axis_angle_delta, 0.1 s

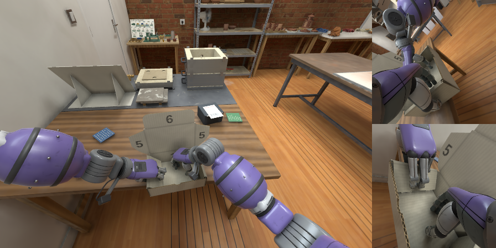R 501 -14 758, 0 0 -100, 68 73 0, 39, tips 15 20 124, 24 74 125, 6 74 125, -10 40 66. L 456 108 784, 26 2 -97, -18 98 -3, 42, tips 15 -26 124, 24 -81 125, 7 -84 126, -10 -40 66. Base. Head -4 42. Camera 172 -6 1311, 74 -6 -66, -8 -100 0

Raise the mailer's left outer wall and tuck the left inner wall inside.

right position: -0.1 -0.2 -0.9; rotation: -0.69 0.71 -0.13 0.1; gripper: 3.6; thumb: 0.1 0.2 0.0; index: 0.0 0.0 0.0; ring: 0.0 0.0 0.0
left position: 0.0 0.4 -0.3; rotation: 0.46 -0.83 -0.31 1.6; gripper: 4.0; thumb: 0.0 -0.2 0.0; index: 0.0 0.1 0.0; middle: 0.0 0.1 0.0; ring: 0.0 0.0 0.0
base: 0.0 0.0 0.0
